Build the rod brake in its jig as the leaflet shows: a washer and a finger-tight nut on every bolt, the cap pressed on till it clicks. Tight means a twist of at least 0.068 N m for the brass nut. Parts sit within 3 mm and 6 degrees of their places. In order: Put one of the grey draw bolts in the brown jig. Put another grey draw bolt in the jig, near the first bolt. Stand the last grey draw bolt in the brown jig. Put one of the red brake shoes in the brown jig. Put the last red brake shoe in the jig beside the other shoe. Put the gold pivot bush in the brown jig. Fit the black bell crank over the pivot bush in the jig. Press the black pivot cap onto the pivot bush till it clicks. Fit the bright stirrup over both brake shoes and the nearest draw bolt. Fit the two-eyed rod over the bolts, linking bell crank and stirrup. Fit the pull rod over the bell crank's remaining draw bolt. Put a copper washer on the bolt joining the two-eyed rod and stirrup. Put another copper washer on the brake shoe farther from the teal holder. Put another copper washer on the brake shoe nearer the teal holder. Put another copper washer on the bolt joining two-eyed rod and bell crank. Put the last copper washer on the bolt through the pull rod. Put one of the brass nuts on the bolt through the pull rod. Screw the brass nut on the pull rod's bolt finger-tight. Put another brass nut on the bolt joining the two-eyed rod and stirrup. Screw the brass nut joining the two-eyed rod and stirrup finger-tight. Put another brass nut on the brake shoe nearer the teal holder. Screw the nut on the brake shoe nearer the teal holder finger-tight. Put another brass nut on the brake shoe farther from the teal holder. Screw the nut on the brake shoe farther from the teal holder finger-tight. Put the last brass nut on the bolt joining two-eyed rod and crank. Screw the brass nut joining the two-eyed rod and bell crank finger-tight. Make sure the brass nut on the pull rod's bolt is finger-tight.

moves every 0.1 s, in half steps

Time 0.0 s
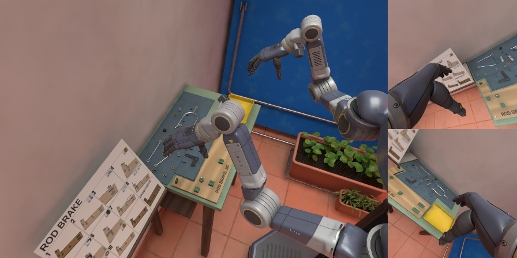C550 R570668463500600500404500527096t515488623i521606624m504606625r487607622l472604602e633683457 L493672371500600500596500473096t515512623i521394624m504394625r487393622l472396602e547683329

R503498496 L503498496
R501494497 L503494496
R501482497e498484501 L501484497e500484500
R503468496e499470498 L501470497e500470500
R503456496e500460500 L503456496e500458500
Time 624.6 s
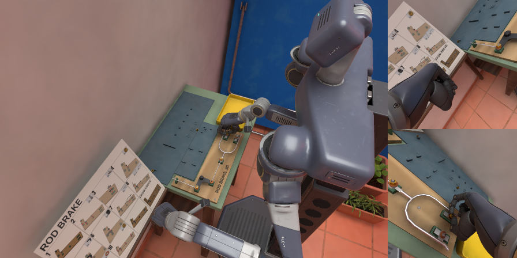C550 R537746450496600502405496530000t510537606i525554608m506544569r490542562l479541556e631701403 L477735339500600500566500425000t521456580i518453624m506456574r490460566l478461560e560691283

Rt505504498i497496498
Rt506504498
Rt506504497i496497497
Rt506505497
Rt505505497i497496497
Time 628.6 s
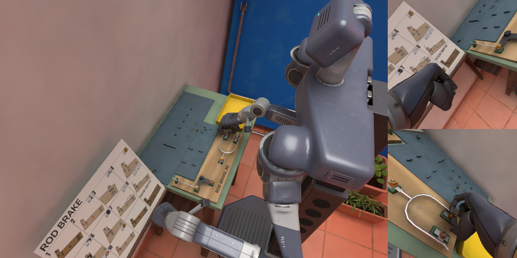C550 R537746450496600502405496530000t511536607i524554608m506544569r490542562l479541556e631701403 L476735339500600500566500425000t521456580i518453624m506456574r490460566l478461560e560691283

Ri497496497
Rt506504497i496496497
Rt506505497
Ri498496497
Rt504505498
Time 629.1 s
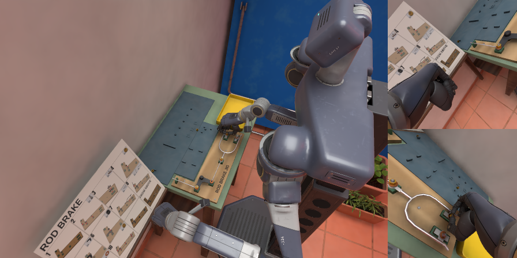C550 R537746450496600502405496530000t517535606i519556608m506544569r490542562l479541556e631701403 L476735339500600500566500425000t521456580i518453624m506456574r490460566l478461560e560691283

Rt502500500i500501500
Rt502499500i500504500
Rt501498499i499505499
Rt498498499i501503499
Rt494499500i505501500
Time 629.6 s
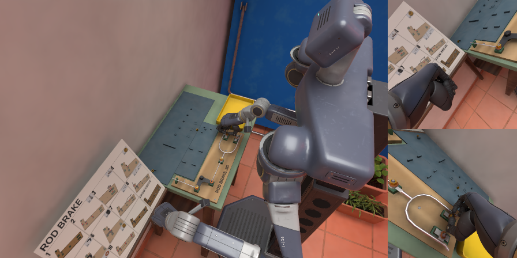C550 R537746449497600502405496530005t517533605i519560607m506544569r490542562l479541556e631701403 L476736339500600500566500425000t521456580i518453624m506456574r490460566l478461560e560691283

Rt491501500i509498500
Rt491502500i508496500
Rt495503500i504495500
Rt501505499i499494499
Rt505507499i496493498
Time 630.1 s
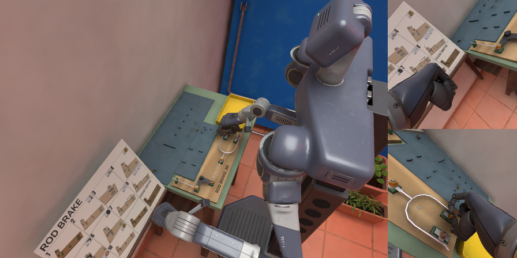C550 R537746449497600502405496530000t509537605i527554607m506544569r490542562l479541556e631701403 L476736339500600500566500425000t521456580i518453624m506456574r490460566l478461560e560691283

Rt506506499i496494498
Ri497496499
hold
Rt505504498i496497498
Rt506504497i496497497
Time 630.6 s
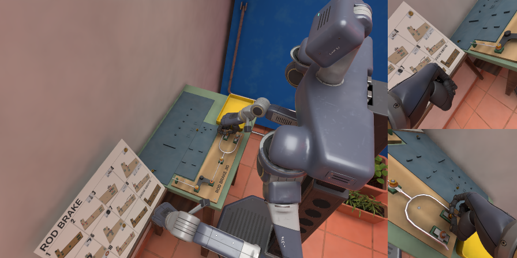C550 R537746450496600502405496530000t511536607i524555609m506544569r490542562l479541556e631701403 L477735339500600500566500425000t521456580i518453624m506456574r490460566l478461560e560691283

Rt506504497i496497497
Rt506504497i497496497
hold
Rt504505498
Rt502500500i499500500
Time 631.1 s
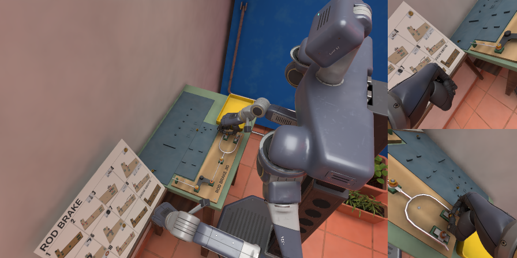C550 R537746450496600502405496530000t517535606i519556608m506544569r490542562l479541556e631701403 L476735339500600500566500425000t521456580i518453624m506456574r490460566l478461560e560691283

Rt502499500i499503500
Rt502498499i499505500
Rt500498499i501504499
Rt496499499i504502499
Rt491501500i507499500
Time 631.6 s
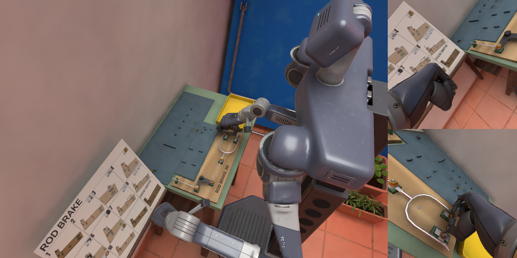C550 R537746449497600502405496530005t516533605i521560607m506544569r490542562l479541556e631701403 L476736339500600500566500425000t521456580i518453624m506456574r490460566l478461560e560691283

Rt490502500i508496500
Rt493503500
Rt499504500i501495499
Rt503506499i497494498
Rt505507499i495493498
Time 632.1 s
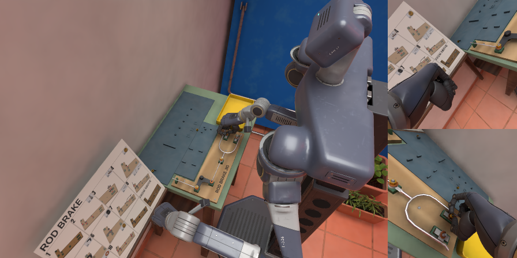C550 R537746450497600502405496530000t509537606i526554607m506544569r490542562l479541556e631701403 L476735339500600500566500425000t521456580i518453624m506456574r490460566l478461560e560691283

Rt505505499
Rt505504499i497496499
Rt506504498i498496498
Ri498496497
Rt506504497i497496497
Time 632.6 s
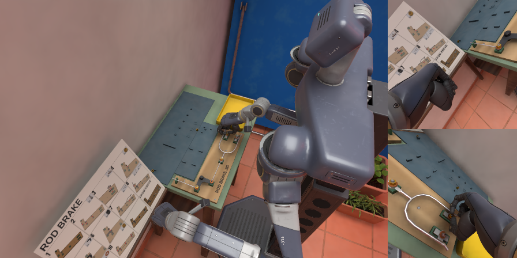C550 R537746450496600502405496531000t512536607i523555608m506544569r490542562l479541556e631701403 L476735339500600500566500425000t521456580i518453624m506456574r490460566l478461560e560691283

Rt506504497i497496497
R502502499i497496497
Rt504505497
Rt504505498i499496498
Rt502500500i499501500
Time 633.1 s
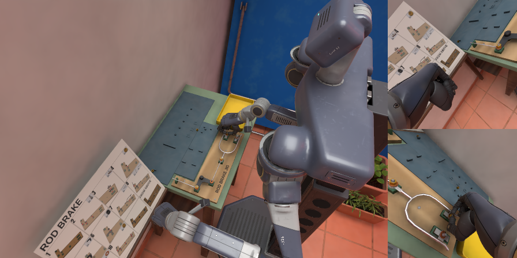C550 R537746450496600502405496530000t517535606i519556608m506544569r490542562l479541556e631701403 L476735339500600500566500425000t521456580i518453624m506456574r490460566l478461560e560691283

Rt502498499i499504500
Rt501498499i500505500
Rt497499500i502503500
R501500502t493500500i506500500
Rt490501501i508497500
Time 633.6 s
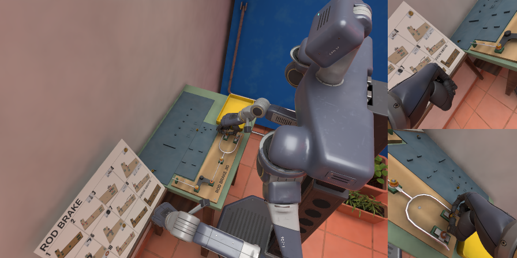C550 R537746449497600502405496530004t514533606i522560608m506544569r490542562l479541556e631701403 L476736339500600500566500425000t521456580i518453624m506456574r490460566l478461560e560691283

Rt491502500i507496500
Rt496503499i503495499
Rt502505499i499494499
Rt505507499i496493498
Rt506505499i496495498
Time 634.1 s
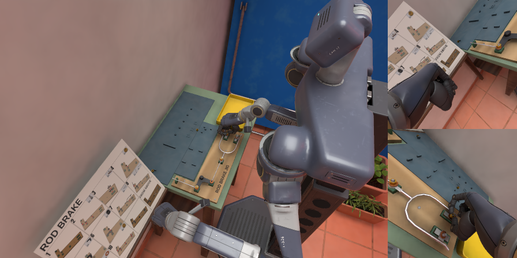C550 R537746450497600502405496530000t509537606i526553607m506544569r490542562l479541556e631701403 L476735339500600500566500425000t521456580i518453624m506456574r490460566l478461560e560691283

hold
Rt505504498
Rt505504498i497497497
Rt506504498
Ri496497497
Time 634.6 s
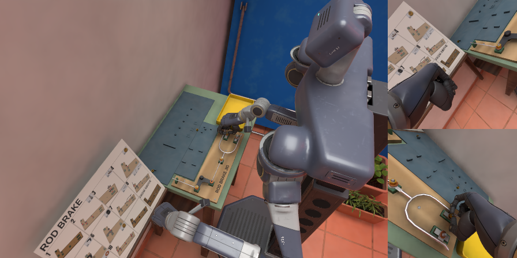C550 R537746450497600502405496530000t513536606i523555608m506544569r490542562l479541556e631701403 L476735339500600500566500425000t521456580i518453624m506456574r490460566l478461560e560691283

Rt506504497
Rt505505497i497496497
Rt505505498i499496498
Rt502500500i499500500
Rt502499500i500503500
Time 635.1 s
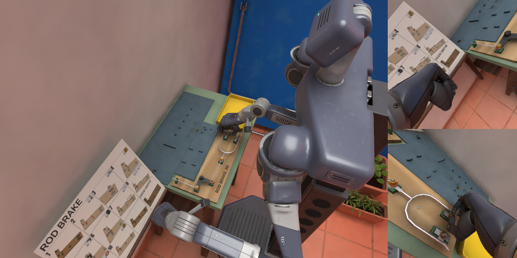C550 R537746450496600502405496530001t517535606i519556608m506544569r490542562l479541556e631701403 L476735339500600500566500425000t521456580i518453624m506456574r490460566l478461560e560691283

Rt501498499i499505500
Rt499498499i501504499
Rt495499500i504501500
Rt491501500i508498500
Rt490502500i508496500
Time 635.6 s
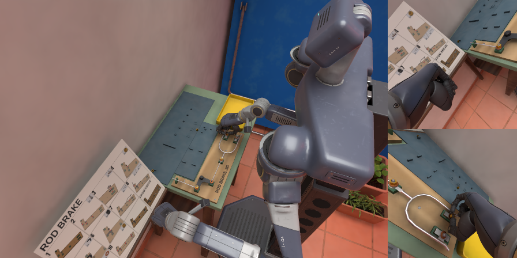C550 R537746449497600502405496530003t512533606i524559608m506544569r490542562l479541556e631701403 L476736339500600500566500425000t521456580i518453624m506456574r490460566l478461560e560691283

Rt494503500i504496500
Rt500505499i500495499
Rt504507499i496493498
Rt505507499i496493498
Rt505504499i497496499
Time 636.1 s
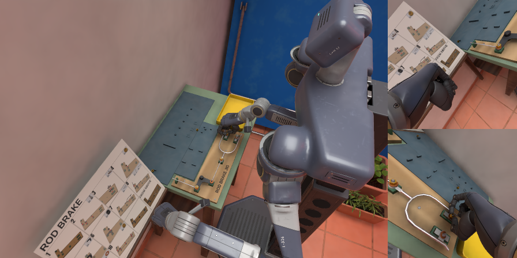C550 R537746449496600502405496530000t509538606i525554608m506544569r490542562l479541556e631701403 L476735339500600500566500425000t521456580i518453624m506456574r490460566l478461560e560691283

hold
Rt506503498
Rt506504497i497496497
Rt506504497i496497497
Rt506504497
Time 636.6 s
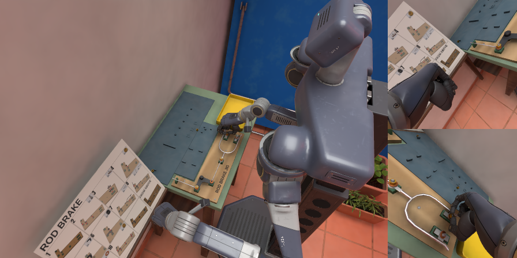C550 R537746450497600502405496530000t514536606i521556608m506544569r490542562l479541556e631701403 L476736339500600500566500425000t521456580i518453624m506456574r490460566l478461560e560691283

Rt506505497i497496497
hold
Rt504505498
Rt502499500i500502500
Rt502498500i500505500
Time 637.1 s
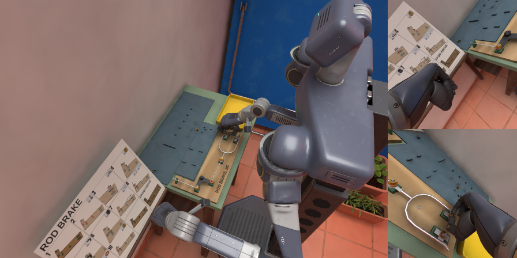C550 R537746450497600502405496530001t518534606i518557608m506544569r490542562l479541556e631701403 L476735339500600500566500425000t521456580i518453624m506456574r490460566l478461560e560691283

Rt500498500
Rt496499500i503503500
Rt492500500i506499500
Rt490502500i508497500
Ri506496500
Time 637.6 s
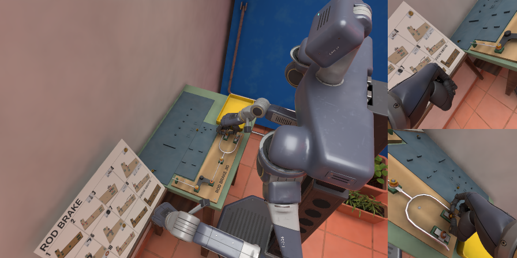C550 R537746449497600502405496530003t511533606i524559608m506544569r490542562l479541556e631701403 L476736339500600500566500425000t521456580i518453624m506456574r490460566l478461560e560691283

Rt497504499i502495499
Rt503506499i498494498
Rt505507499i496493498
Rt505505499
Rt505504499
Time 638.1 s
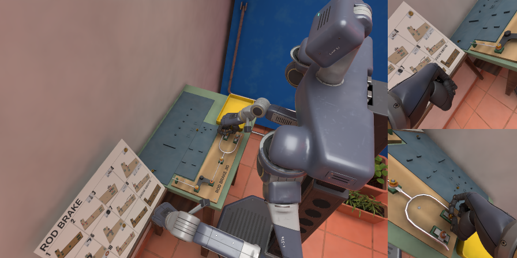C550 R537746450496600502405496530000t510537606i525554608m506544569r490542562l479541556e631701403 L477735339500600500566500425000t521456580i518453624m506456574r490460566l478461560e560691283

Rt505504498i497496498
Rt506503497
Rt506504497i496497497
Rt506504497
Rt506505497i497496497
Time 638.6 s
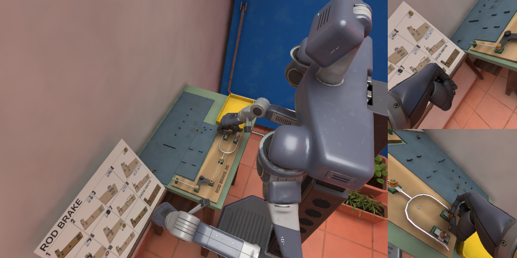C550 R537746450497600502405496530000t514536606i521556608m506544569r490542562l479541556e631701403 L476736339500600500566500425000t521456580i518453624m506456574r490460566l478461560e560691283

hold
Rt505505498i499496498
Rt502499500i499501500
Rt502498499i499504499
Rt501498499i499505499
